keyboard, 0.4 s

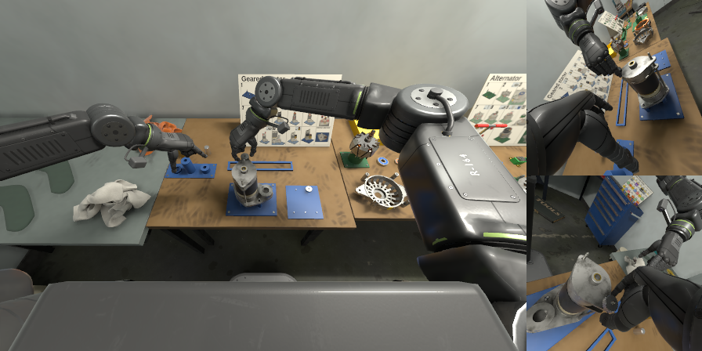R -57 421 354, 1 100 1, -91 2 -42, 19, tips 13 17 104, 13 61 105, 5 36 62, -8 34 55, -18 33 49. L -217 411 322, -1 100 0, -82 -1 -57, 59, tips 13 9 104, 13 -87 104, 5 -37 62, -8 -34 55, -18 -33 50. Base. Head 0 56. Camera 627, 0 83 56, 100 0 0

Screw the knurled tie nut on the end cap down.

R> a1 q6 x1 L> x1
